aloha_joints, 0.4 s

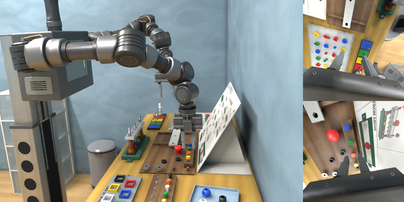R joints 95 4 -129 64 -56 20 -116, 624 -131 68, 0 0 -100, 100 0 0, 27. L joints 112 37 -121 112 -67 9 -108, 493 278 181, 1 0 -100, -100 0 -1, 54. Torso joints 728. Base. Camera 687 -1191 502, -18 96 -23, 98 17 -6
[1.948, 0.642, -2.117, 1.958, -1.165, 0.158, -1.877, 0.49, 1.650, 0.068, -2.246, 1.111, -0.986, 0.348, -2.019, 0.25, 0.728, 0.000, 0.000, 0.000]

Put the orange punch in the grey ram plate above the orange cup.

[1.949, 0.641, -2.118, 1.958, -1.168, 0.158, -1.878, 0.49, 1.645, 0.067, -2.248, 1.105, -0.983, 0.348, -2.021, 0.25, 0.728, 0.000, 0.000, 0.000]
